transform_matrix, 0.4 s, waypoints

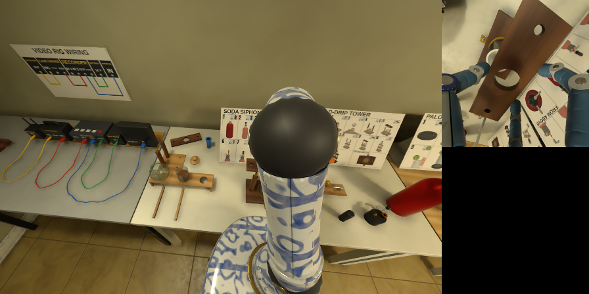R 421 -5 1032, 0 0 -100, 100 0 0, 74, tips 0 -48 147, 38 22 146, -37 22 146. Base. Camera 16 158 1601, 63 6 -77, 10 -100 0
matrix: -0.003 1.000 -0.001 0.421 1.000 0.003 0.003 -0.005 0.003 -0.001 -1.000 1.032; gripper: 0.074; thumb: 0.000 -0.048 0.147; index: 0.038 0.022 0.146; middle: -0.037 0.022 0.146
base: 0.000 0.000 0.000

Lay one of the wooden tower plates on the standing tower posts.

matrix: -0.005 1.000 -0.017 0.399 1.000 0.005 0.001 -0.028 0.001 -0.017 -1.000 1.019; gripper: 0.059; thumb: 0.000 -0.043 0.147; index: 0.036 0.018 0.145; middle: -0.035 0.018 0.146
